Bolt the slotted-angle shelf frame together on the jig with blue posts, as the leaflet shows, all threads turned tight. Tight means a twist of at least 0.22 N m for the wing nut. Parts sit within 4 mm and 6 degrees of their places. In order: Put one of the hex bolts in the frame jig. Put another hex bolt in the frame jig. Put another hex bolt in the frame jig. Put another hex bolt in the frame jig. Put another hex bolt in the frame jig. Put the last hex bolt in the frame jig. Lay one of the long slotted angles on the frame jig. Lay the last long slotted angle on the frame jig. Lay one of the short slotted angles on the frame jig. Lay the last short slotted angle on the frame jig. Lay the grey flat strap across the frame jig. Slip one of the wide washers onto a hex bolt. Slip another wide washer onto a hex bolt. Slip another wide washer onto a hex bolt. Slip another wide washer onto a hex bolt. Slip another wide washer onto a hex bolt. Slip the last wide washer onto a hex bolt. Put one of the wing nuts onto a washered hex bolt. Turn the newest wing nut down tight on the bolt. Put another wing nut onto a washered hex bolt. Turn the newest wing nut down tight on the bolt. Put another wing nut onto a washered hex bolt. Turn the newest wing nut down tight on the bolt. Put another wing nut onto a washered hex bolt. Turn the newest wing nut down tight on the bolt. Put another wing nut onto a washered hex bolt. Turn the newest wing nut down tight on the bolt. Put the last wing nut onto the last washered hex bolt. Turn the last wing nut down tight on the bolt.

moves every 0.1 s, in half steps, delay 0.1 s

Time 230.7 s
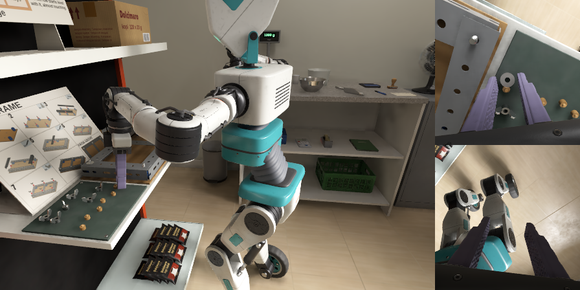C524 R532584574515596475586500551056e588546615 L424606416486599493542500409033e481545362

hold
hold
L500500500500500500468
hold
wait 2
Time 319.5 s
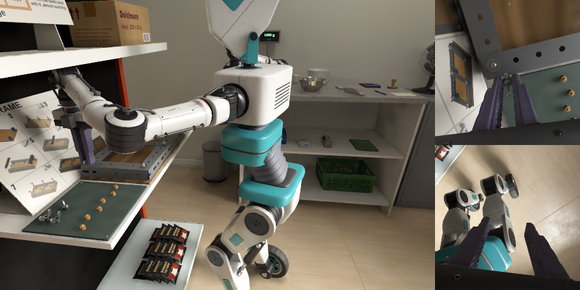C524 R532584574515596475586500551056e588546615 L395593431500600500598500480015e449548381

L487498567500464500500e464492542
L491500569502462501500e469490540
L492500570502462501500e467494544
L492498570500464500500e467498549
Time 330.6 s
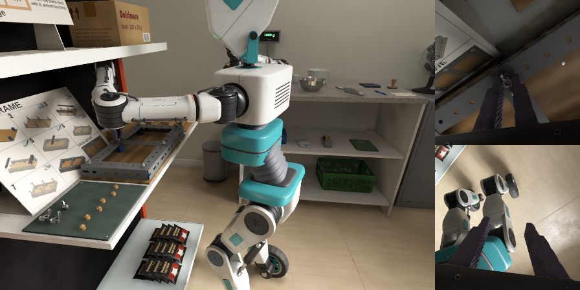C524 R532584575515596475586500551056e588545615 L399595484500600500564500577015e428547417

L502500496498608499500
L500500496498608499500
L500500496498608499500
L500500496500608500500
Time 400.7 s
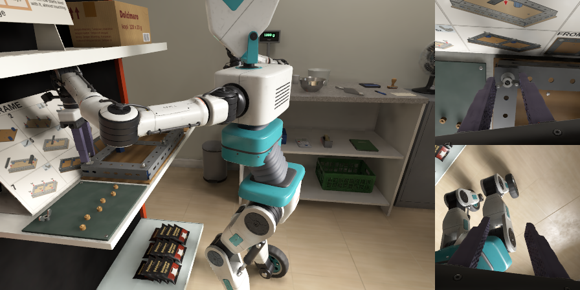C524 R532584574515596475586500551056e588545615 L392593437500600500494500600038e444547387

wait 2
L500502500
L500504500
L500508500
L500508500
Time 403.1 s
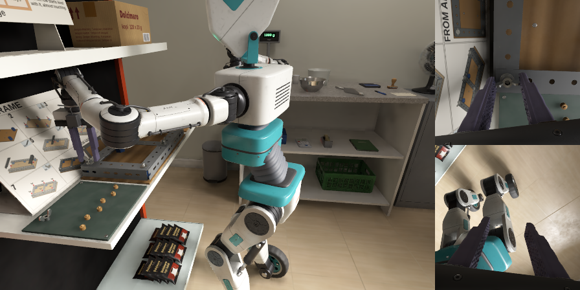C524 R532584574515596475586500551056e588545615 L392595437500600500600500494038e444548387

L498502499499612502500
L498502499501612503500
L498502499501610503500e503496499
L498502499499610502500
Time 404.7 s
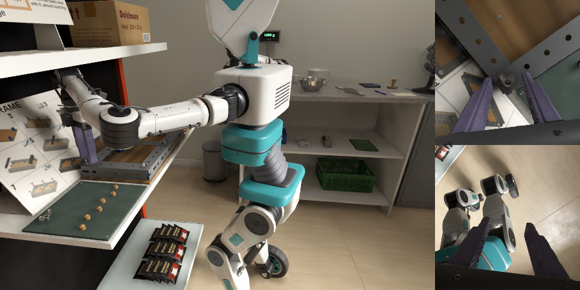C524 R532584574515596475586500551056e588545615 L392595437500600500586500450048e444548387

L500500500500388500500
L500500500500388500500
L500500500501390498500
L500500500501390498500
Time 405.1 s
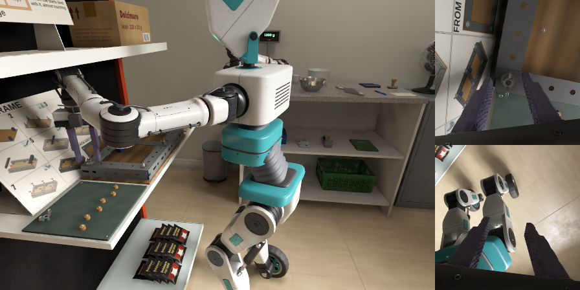C524 R532584574515596475586500551056e588545615 L392595437500600500595500530048e444547386

L500500500500390500500
L500500500498390499500
L500500500500388500500
L500500500500388500500e503496499
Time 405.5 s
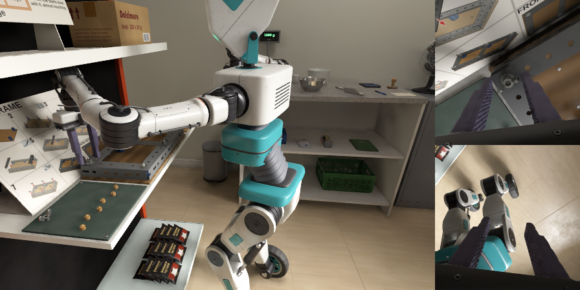C524 R532584574515596475586500551056e588545615 L392595437500600500542500591048e444548387

L500500500500390500500
L500500500501390498500
L500500500501390498500
L500500500500394500460
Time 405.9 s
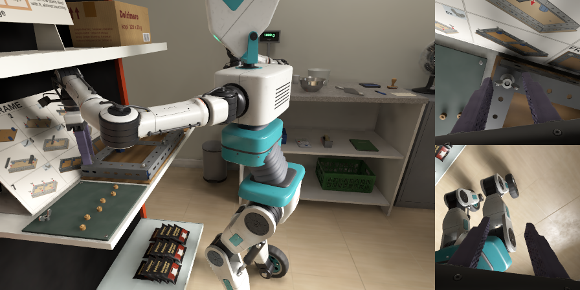C524 R532584574515596475586500551056e588545615 L392595437500600500461500592048e444548387

L500500500500424500460
L500500500500458500460
L500500500500482500460
L500500500500496500476
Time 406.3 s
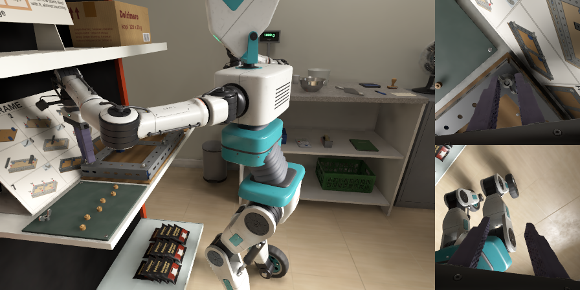C524 R532584574515596475586500551056e588545615 L392595436501600500422501563016e444548387

L499500502
hold
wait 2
L499500502502546501500e504494497
L499500502502590501500
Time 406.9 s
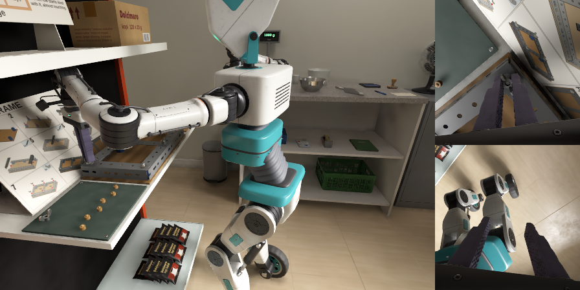C524 R532584574515596475586500551056e588545615 L392595436501600499425501566015e444548387

L499500502502608501500
L499500502500610500500
L500500500500610500500
L500500500500610500500
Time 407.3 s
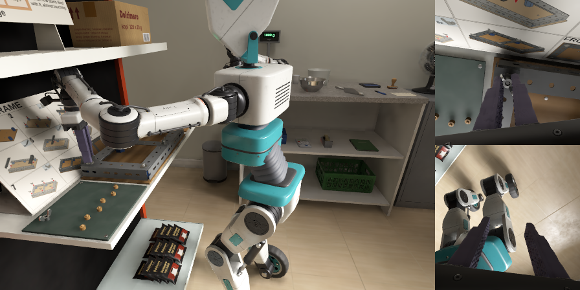C524 R532584574515596475586500551056e588545615 L392595437501600500495500600015e444548387

L500500500502610501500e503496499
L500500500500610500500
L498500499499610502500
L498500499499610502500
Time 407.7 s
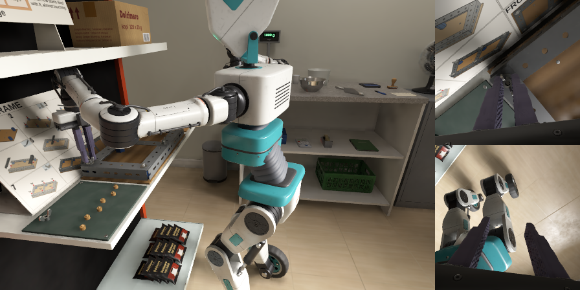C524 R532584574515596475586500550056e588545615 L392595437501600500570500571015e444548387

L498500499502608501500
L498500499500608500500
L498500499499610502500e503496499
L496500498501610503500
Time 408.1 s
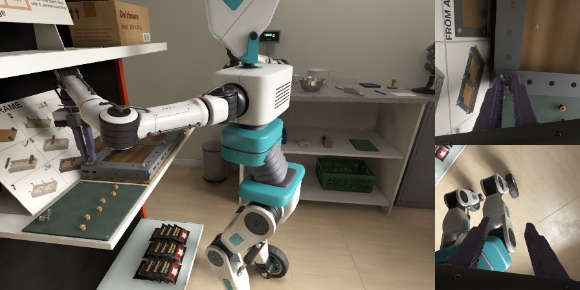C524 R532584574515596475586500550056e588545615 L392595437501600500600499498015e443548387

L496500498501610503500
L496500498501610503500
L496500498501610503500
L496500498501608503500
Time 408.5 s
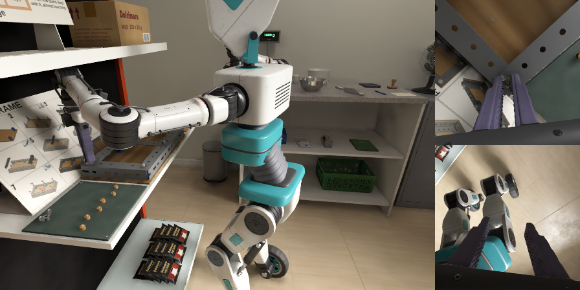C524 R532584574515596475586500551056e588545615 L392595437501600500566499425015e444548387

L496500500501608503500e502496501
L496500500501610503500
L496500500501610503500
L496500500501604503533
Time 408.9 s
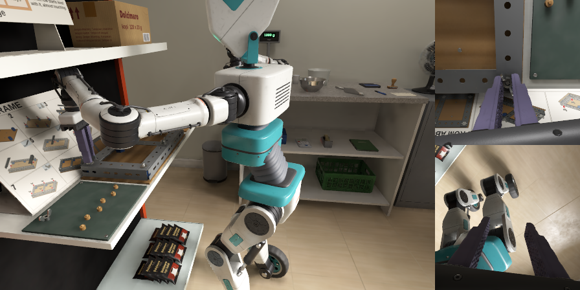C524 R532584574515596475586500551056e588545615 L392595437501600500490500401015e444548387

L495500502501574503500
L495500502501534503500
L497500501500474500500
L501500498500420500500e503494499
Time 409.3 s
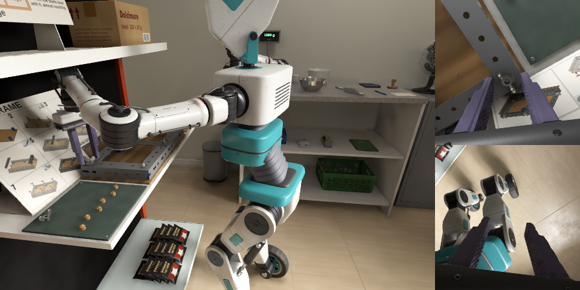C524 R532584575515596475586500550056e588545615 L392595437500600500450500413048e444548387

L500500500500396500500
L500500500500392500500
L500502500500392500500
L500500500500392500500
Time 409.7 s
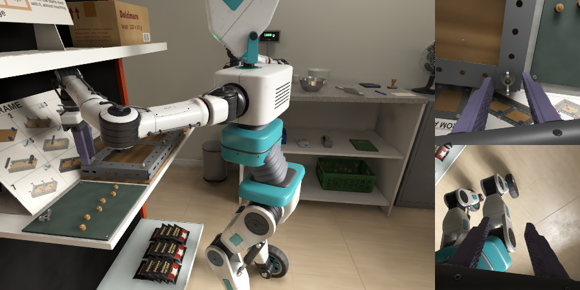C524 R532584574515596475586500551056e588545615 L392595437500600500524500403048e444548387

L500500500500392500500
L500500500500392500500e502494501
L500500500498392499500
L500498500500392500500
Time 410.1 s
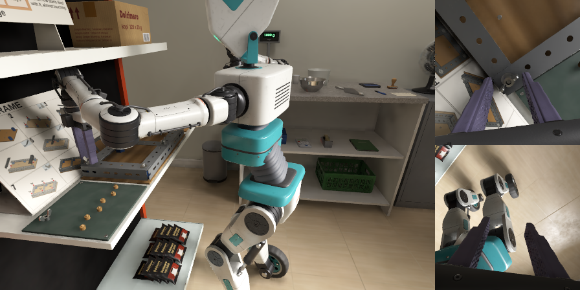C524 R532584574515596475586500551056e588545615 L392595437500600500587500451048e444548386

L500500500500392500500
L501502498501390498500
L500500500501390498500
L500500500500392500500
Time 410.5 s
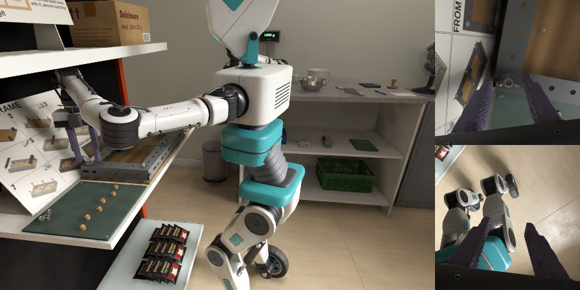C524 R532584574515596475586500550056e588545615 L392595437500600500595500530048e444548387

L500500500500392500500e503494499
L500500500500392500500
L500500500500392500500
L502500501500392500500
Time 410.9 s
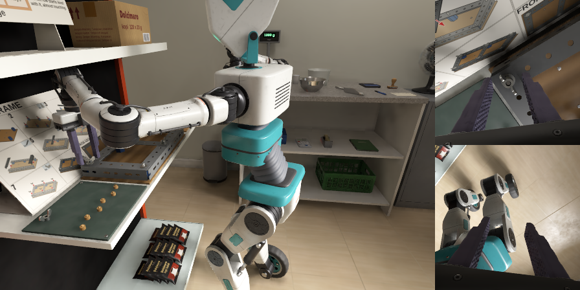C524 R532584574515596475586500551056e588545615 L392595437500600500543500590048e444547386

L500500500500392500500
L500500500501392498500
L500500500501392498500
L500500500500392500500e503496499
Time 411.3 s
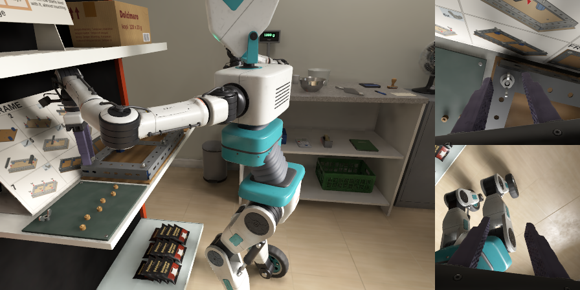C524 R532584574515596475586500551056e588545615 L392595437500600500464500593048e444548387

L500500500500392500500
L500500500500392500500
L500500500500392500500
L500500500500392500500
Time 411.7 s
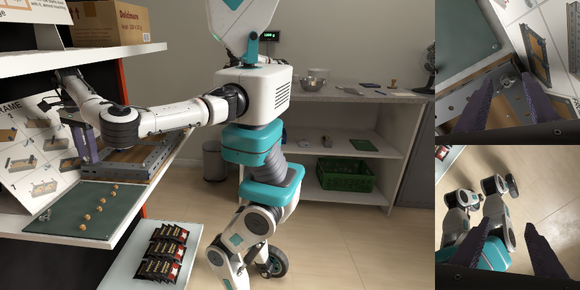C524 R532584574515596475586500551056e588545615 L392595437500600500408500538048e444548387

L500500500500392500500e503496499
L500500500500398500460
L500500500500426500460
L500500500500458500460
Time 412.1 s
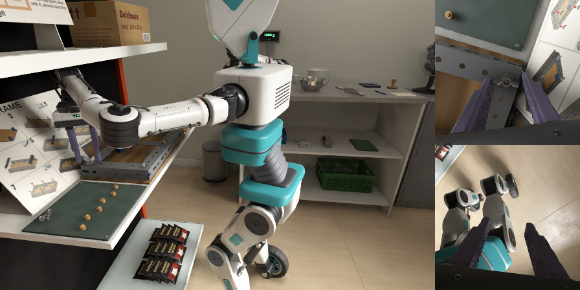C524 R532584574515596475586500551056e588545615 L392595437500600500407500464048e444547387

L500500500500482500500
L500500500500496500461
L500502500500500500500
hold
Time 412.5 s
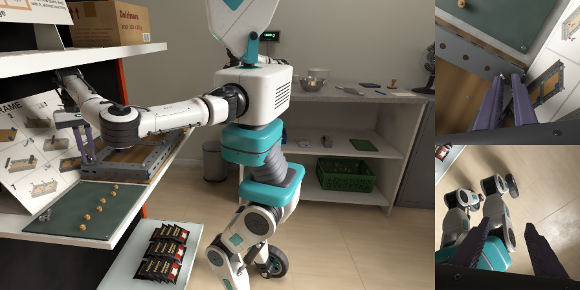C524 R532584574515596475586500551056e588545615 L392595437500600500412500452015e444548387

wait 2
L498502499500546500500
L498502499500590500500
L498502499500606500500
L498502499500608500500
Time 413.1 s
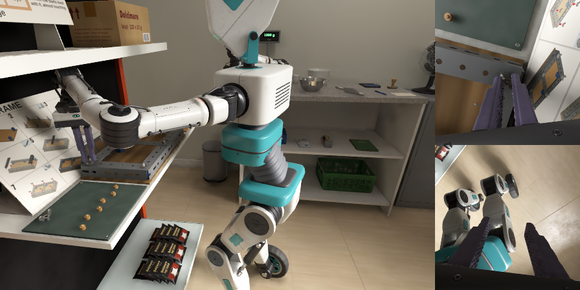C524 R532584575515596475586500551056e588545615 L392595437500600500401500483015e444548387

L498502499499610502500e503496499
L496502498501610503500
L496502498502610501500
L496502498500608500500
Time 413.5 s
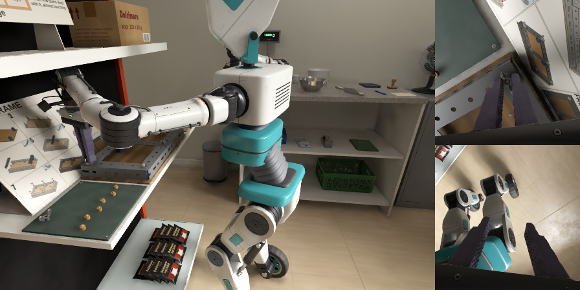C524 R532584575515596475586500551056e588545615 L392595437500600500420500560015e444548386

L496502498499608502500
L496502500499608502500
L496502500501610503500e503496499
L496502500501610503500
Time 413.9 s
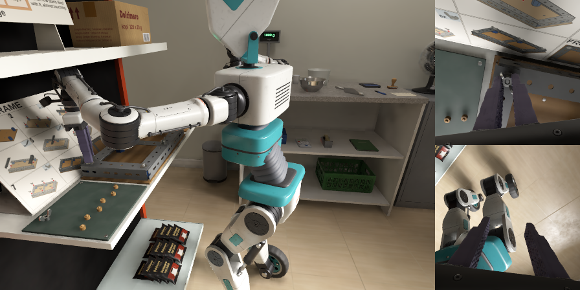C524 R532584574515596475586500551056e588545615 L392595437501600500488500599015e444548387

L496502500501608503500
L496502500501608503500
L496502500501610503500
L496502500501610503500
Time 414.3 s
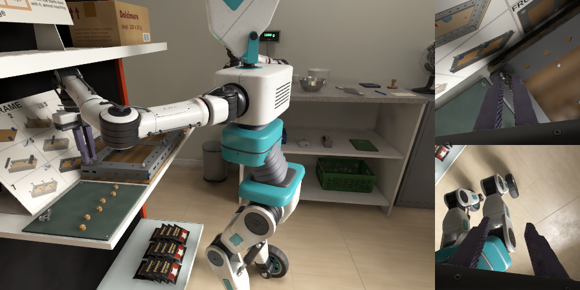C524 R532584574515596475586500551056e588545615 L392595436501600500564499577015e444548387

L496502503501608503500e502494501
L496502503501608503500
L496502503501610503500
L496502503501610503500
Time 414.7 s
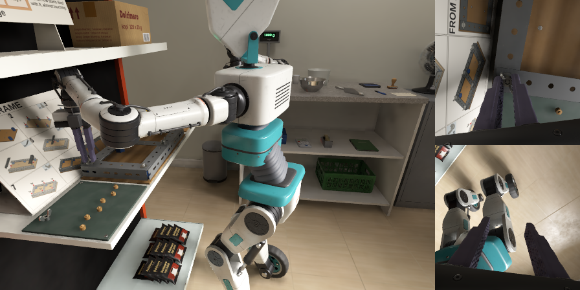C524 R532584574515596475586500551056e588545615 L392595436501600500600499506015e444548387

L496502503502610501500
L496502503502610501500
L497502501502608501500
L499502502501608503500e503496499
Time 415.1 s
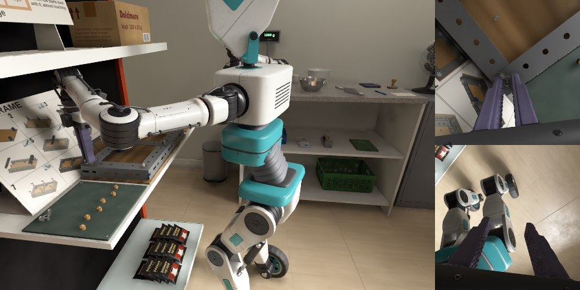C524 R532584574515596475586500551056e588545615 L392595436501600500572499431015e444548387

L499502502502610501500
L499502502502610501500
L499502502500608500500
L499502502500602500533
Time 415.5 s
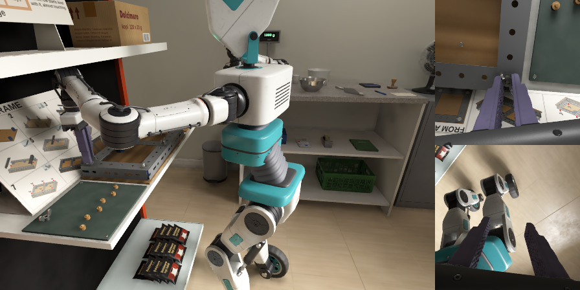C524 R532584574515596475586500550056e588545615 L392595437500600500499500400015e444548387

L500502500500574500500
L500502500502534501500
L498502499502474501500e503494499
L500500500500420500500
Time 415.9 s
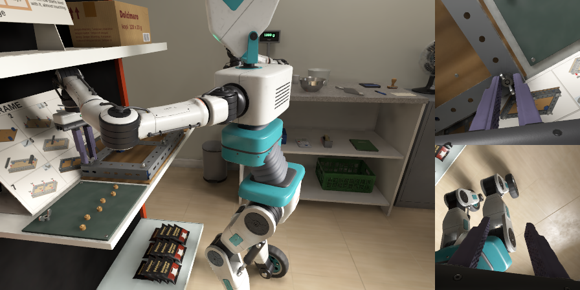C524 R532584574515596475586500550056e588545615 L392596437500600500448500414031e444549387

L500498500500396500500
L500500500500392500500
L500500500500392500500
L500500500500392500500
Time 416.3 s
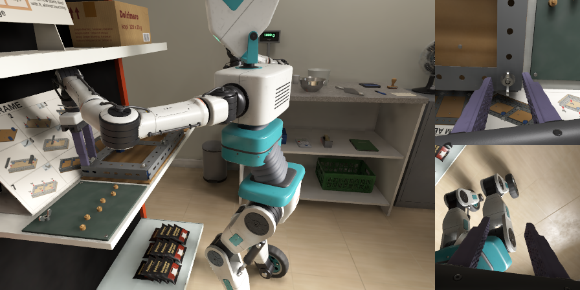C524 R532584574515596475586500551056e588545615 L392596437500600500514500401048e444548386

L500500500500392500500e502494501
L500500500500392500500
L500498500500392500500
L500500500501392498500
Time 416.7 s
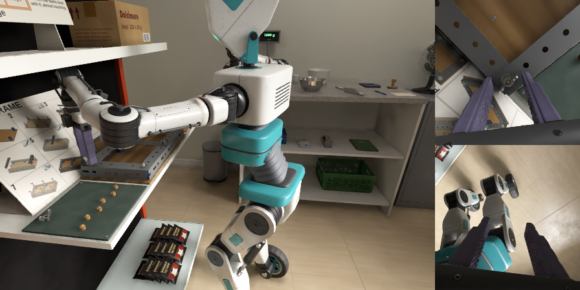C524 R532584574515596475586500551056e588545615 L392596437500600500582500442048e444548386

L500500500501392498500
L500500500500392500500
L500500500498392499500
L500500500500392500500e503496499
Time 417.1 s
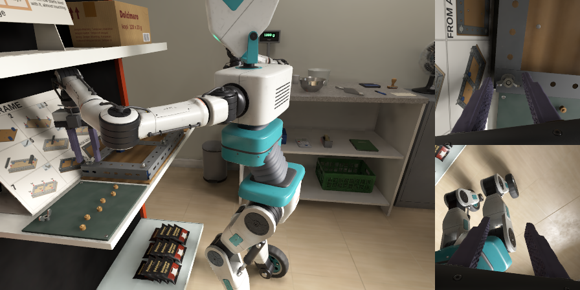C524 R532584574515596475586500551056e588545615 L392596437500600500598500520048e444548386

L500502500500392500500
L500500500500390500500
L500500500500390500500
L500500500500392500500
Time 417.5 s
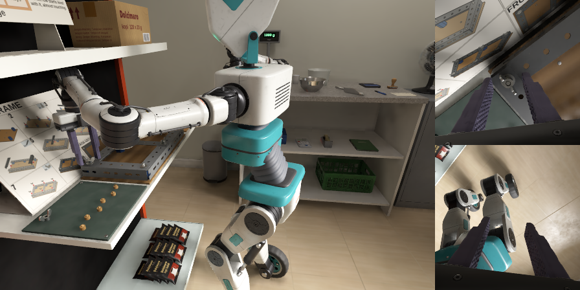C524 R532584574515596475586500551056e588545615 L392596437500600500552500585048e444548387

L500500500501392498500e502494501
L500500500501392498500
L500500500500392500500
L500500500500392500500
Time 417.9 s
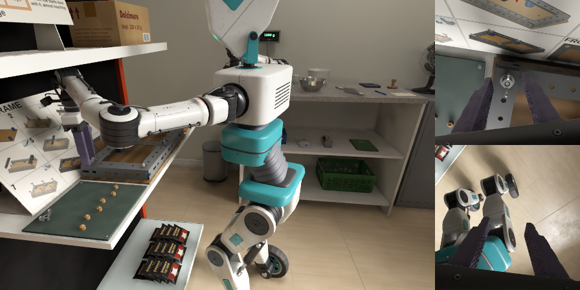C524 R532584574515596475586500551056e588545615 L392596437500600500474500597048e444547387

L500500500500392500500
L500500500500392500500
L500500500500392500500
L500500500500392500500e503496499
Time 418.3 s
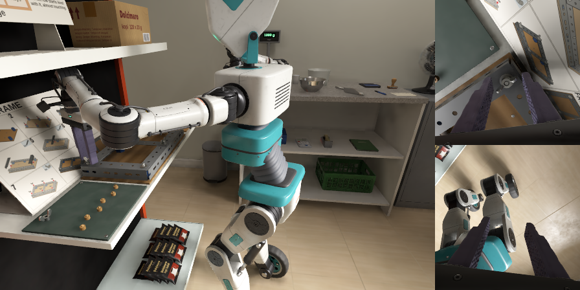C524 R532584574515596475586500551056e588545615 L392596437500600500412500547048e444548387

L500500500500392500500
L500500500500398500460
L500502500500426500460
L500500500500458500460
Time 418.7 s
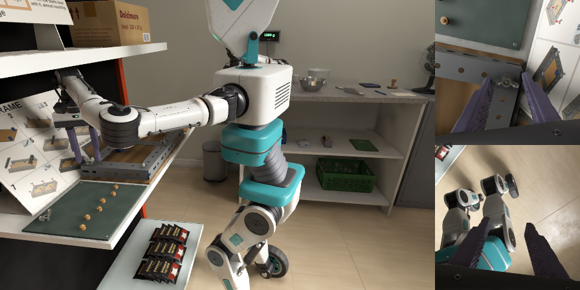C524 R532584574515596475586500551056e588545615 L392596437500600500405500470048e444548387

L500500500500482500500
L500500500500496500465
hold
hold
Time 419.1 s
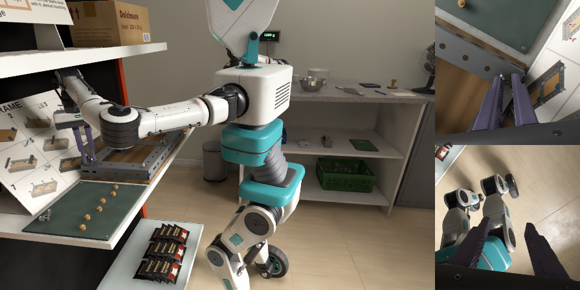C524 R532584575515596475586500551056e588545615 L392596437500600500412500452015e444548387

hold
hold
L498500499500544500500
L498500499499590502500
L498500499501608503500e504498497
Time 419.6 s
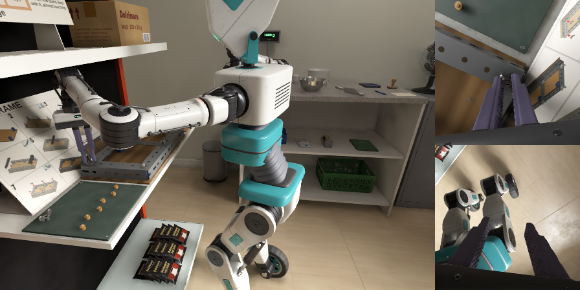C524 R532584574515596475586500551056e588545615 L392596437501600500407501464015e444548387

L498500499502608501500
L498500499500608500500
L496500498499610502500
L496500498499610502500
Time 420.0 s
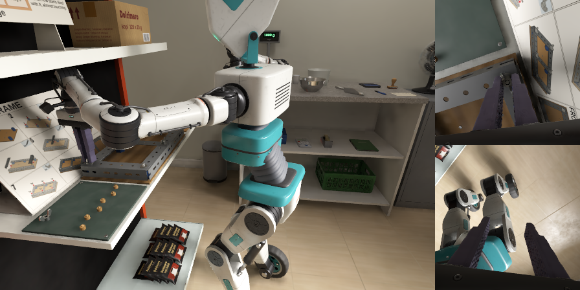C524 R532584574515596475586500551056e588545615 L392596437501600500409501542015e444548387

L496500498499610502500e502494501
L496500498499610502500
L496500500501608503500
L496500500501608503500
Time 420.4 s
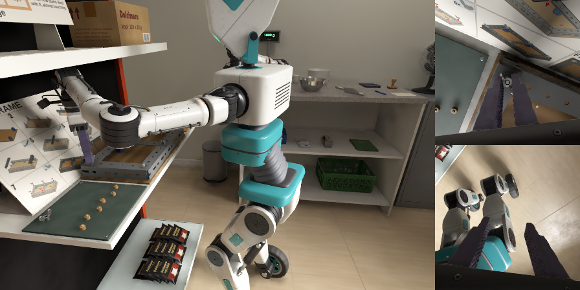C524 R532584575515596475586500551056e588545615 L392596437501600500469500595015e444548387

L496500500501610503500
L496500500501610503500
L496500500501610503500
L496500500501610503500e503496499
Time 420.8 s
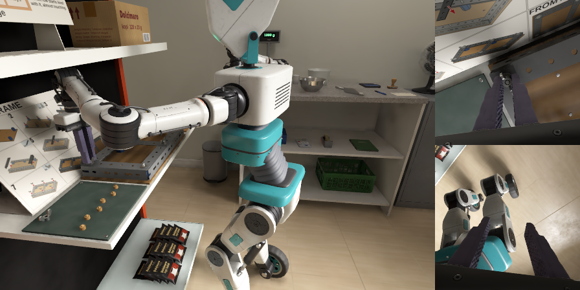C524 R532584574515596475586500551056e588545615 L392596437501600500548499588015e444548386

L495500502499610502500
L496500503501608503500
L496500503501608503500
L497500501501610503500
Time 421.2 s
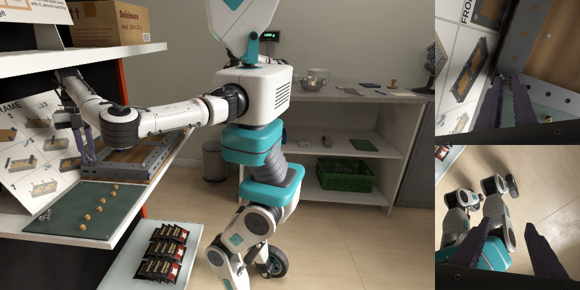C524 R532584574515596475586500551056e588545615 L392596436501600499597499526015e444548387

L497500501502610501500e503496499
L496500503502610501500
L496500503502610501500
L499500502501608503500
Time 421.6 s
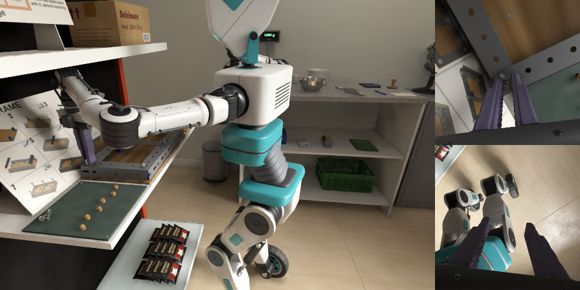C524 R532584574515596475586500551056e588545615 L392596436501600500585499447015e444548387

L499500502501608503500
L499500502502608501500
L499500502500608500500e502496501
L499500502500610500500
